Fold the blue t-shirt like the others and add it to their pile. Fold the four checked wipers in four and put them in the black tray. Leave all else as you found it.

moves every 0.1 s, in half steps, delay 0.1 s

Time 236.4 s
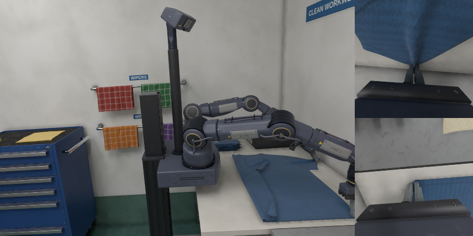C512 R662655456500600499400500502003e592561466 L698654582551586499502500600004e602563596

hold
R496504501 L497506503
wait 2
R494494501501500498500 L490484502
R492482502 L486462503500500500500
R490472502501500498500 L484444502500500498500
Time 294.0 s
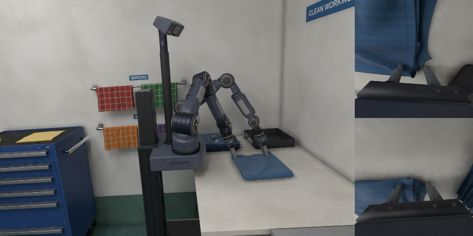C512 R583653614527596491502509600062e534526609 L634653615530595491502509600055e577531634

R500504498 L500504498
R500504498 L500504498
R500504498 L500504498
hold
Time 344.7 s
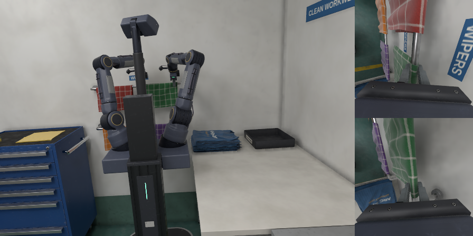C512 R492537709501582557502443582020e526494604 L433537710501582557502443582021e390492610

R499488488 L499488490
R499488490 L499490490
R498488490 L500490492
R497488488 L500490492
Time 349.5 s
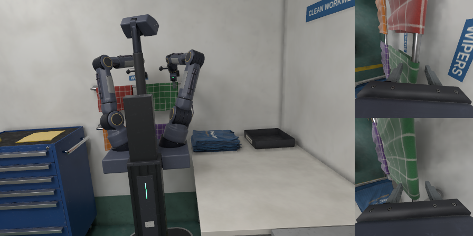C512 R492539710501582558502442582060e525495606 L433539711501582557502443582060e391492611

R500500506500500500495 L500500506
R499494504 L499494504500500500496
R499492504 L499494504500500500496
R499492504500500500497 L499494504
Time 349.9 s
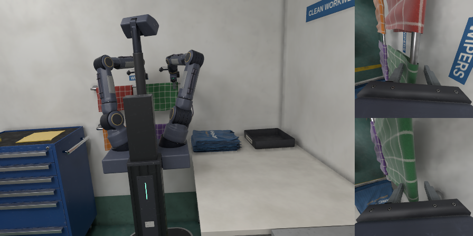C512 R492540712501582557502442582055e525495607 L433540713501582558502442582055e392493612

R499494504500500500495 L499494504
R499494504 L499492504
R499494502
R500496500 L500496500
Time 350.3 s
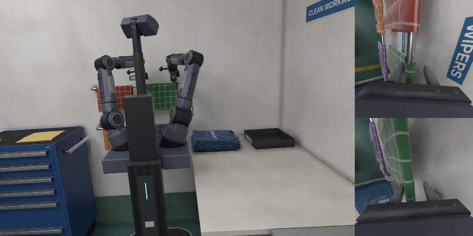C512 R492539713501582557502443582050e525495608 L433539714501582557501443582053e392493613

L500496498500500500497
R499496496 L499494496
R499492494 L500494494
R498492492 L500492494
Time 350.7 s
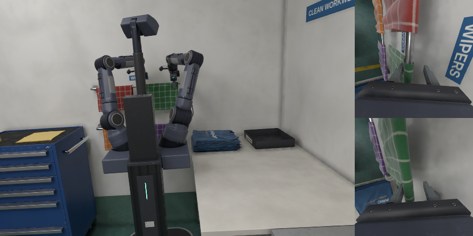C512 R492538713501582557502443582050e524495608 L433538714501582557501443582050e392493613

R500492492 L499492494
R500492494 L498492492
R499492494 L500492492
R499492494 L500492492
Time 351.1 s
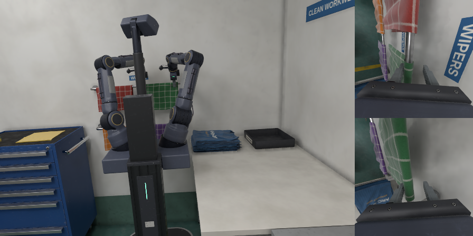C512 R492537712501582557502443582050e525495608 L433537713501582557502443582050e392493612

R499492494 L499494494
R499494494 L499496496
hold
hold
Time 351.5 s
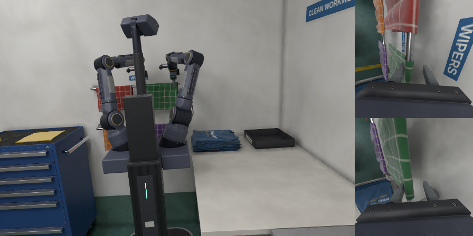C512 R492536712501582557502443582050e525495607 L433536713501582557501443582050e392493612

hold
hold
hold
hold
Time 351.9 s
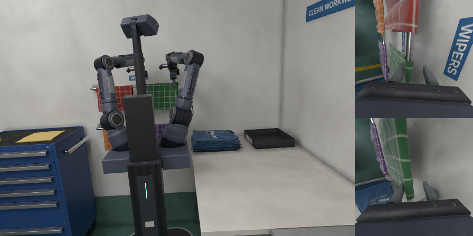C512 R492536712501582557502443582050e525495607 L433536713501582557502443582050e392493612

hold
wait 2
R499506502 L499506502
R498514507 L496514507
R497518511 L495518512
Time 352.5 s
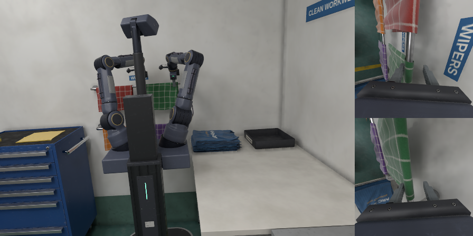C512 R492537712501582557502443582050e525495607 L433537713501582557502443582050e392493612

R496516509 L496516509
R497510505 L499508504
hold
hold
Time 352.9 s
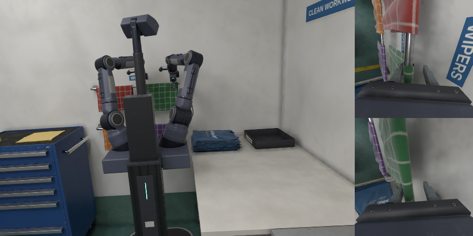C512 R491540714501582557502443582050e524495610 L433540715501582557502443582050e392493614

hold
hold
hold
hold
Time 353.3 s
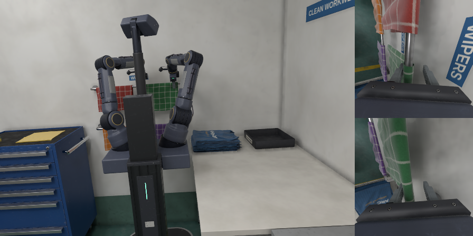C512 R491540714501582557502443582050e524495610 L433540715501582557502443582050e392493614

hold
hold
R500498498 L498498499
R500496500 L498498500
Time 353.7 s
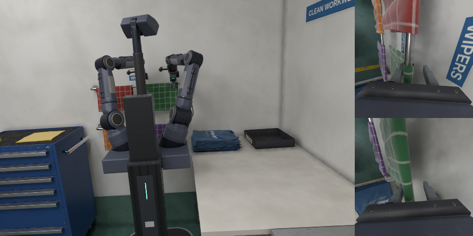C512 R491540714501582557502443582050e524495610 L433539715501582557502443582050e392493614

hold
R500498500 L500498500
R498498500 L500496500
R498496500
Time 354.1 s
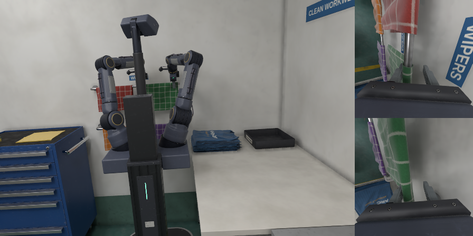C512 R491539715501582557502443582050e524495610 L433539716501582557501443582050e393493614

hold
R500494500 L500496498
R500492498 L499492496
R499490496 L499490494
R499488494 L499490494
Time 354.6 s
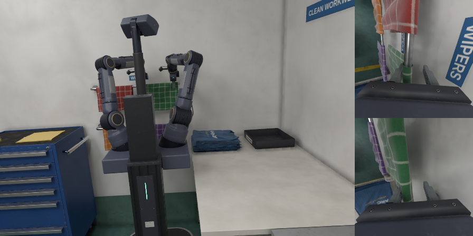C512 R491539715501582557502443582051e524495610 L432539715501582557501443582050e392493614

R499488494 L500490494
R499490494 L501490496
R500490494 L499490496
R500488494 L499490494
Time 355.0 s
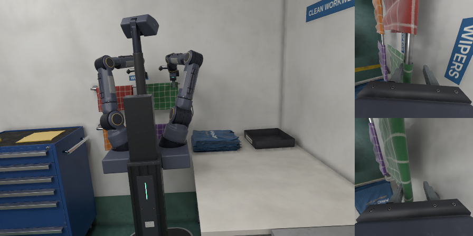C512 R491538714501582557502443582051e524495609 L433538714501582557501443582050e392493613

R499490494 L499490494
R499490496 L499490494
R499490496 L499490494
R499490494 L500490494
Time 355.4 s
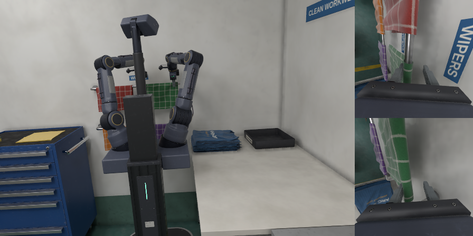C512 R492536713501582557502443582051e524495609 L432536714501582557501443582050e392493613

L501492496
R498494499 L500494498
hold
hold
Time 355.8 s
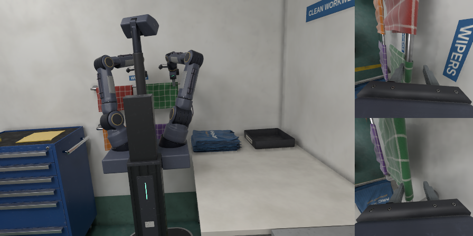C512 R491535712501582557502443582051e524495608 L433535713501582557502443582050e392493612

hold
hold
hold
hold
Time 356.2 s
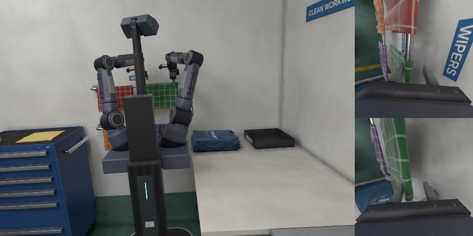C512 R491535712501582557502443582051e524495608 L433535713501582557502443582050e392493612

hold
hold
hold
hold
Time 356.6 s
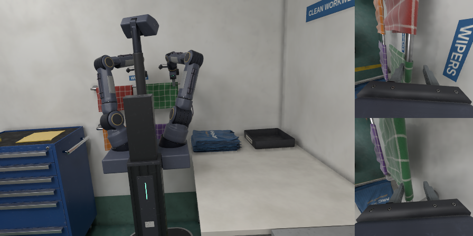C512 R491535712501582557502443582051e524495608 L433535713501582557502443582050e392493612

hold
hold
hold
R500494498
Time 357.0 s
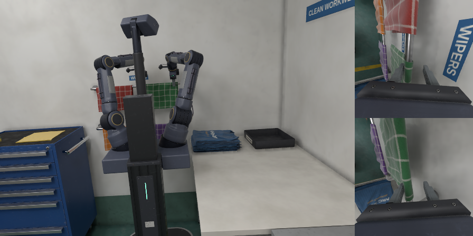C512 R491535712501582557502443582051e524495608 L433535713501582557502443582050e392493612

R499492496 L500494498
L499492496
R498492499 L499490496
R498490499
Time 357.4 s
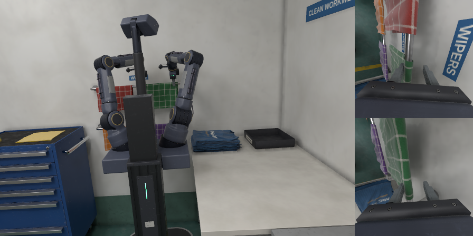C512 R492535712501582557502443582051e524495608 L433535713501582557502443582050e392493612

R497490497 L500492498
R498490499 L498490499
R500490498 L498490499
R500488498 L500490500
